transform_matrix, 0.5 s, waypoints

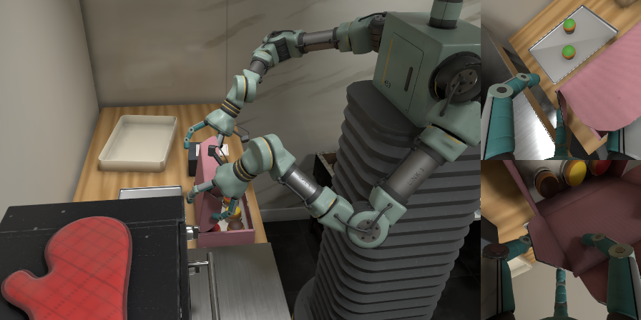R 611 -148 178, 59 27 -76, 54 57 62, 77, tips 0 -48 147, 39 23 147, -40 23 147. L 614 82 177, 58 -28 -76, -27 -95 15, 76, tips 0 46 147, 39 -23 147, -41 -23 147. Base. Camera 666 939 870, -14 -82 -55, -99 15 3
right matrix: -0.598 0.545 0.588 0.611 0.779 0.566 0.268 -0.148 -0.187 0.619 -0.763 0.178; gripper: 0.077; thumb: 0.000 -0.048 0.147; index: 0.039 0.023 0.147; middle: -0.040 0.023 0.147
left matrix: 0.768 -0.270 0.581 0.614 -0.122 -0.952 -0.282 0.082 0.629 0.145 -0.764 0.177; gripper: 0.076; thumb: 0.000 0.046 0.147; index: 0.039 -0.023 0.147; middle: -0.041 -0.023 0.147
base: 0.000 0.000 0.000

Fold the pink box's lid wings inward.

right matrix: -0.796 0.341 0.501 0.604 0.567 0.711 0.416 -0.128 -0.214 0.615 -0.759 0.181; gripper: 0.049; thumb: 0.000 -0.034 0.144; index: 0.021 0.013 0.142; middle: -0.021 0.012 0.142
left matrix: 0.684 -0.540 0.491 0.606 -0.352 -0.833 -0.426 0.062 0.640 0.118 -0.760 0.179; gripper: 0.080; thumb: 0.000 0.047 0.147; index: 0.041 -0.024 0.147; middle: -0.046 -0.024 0.146
base: 0.000 0.000 -0.001
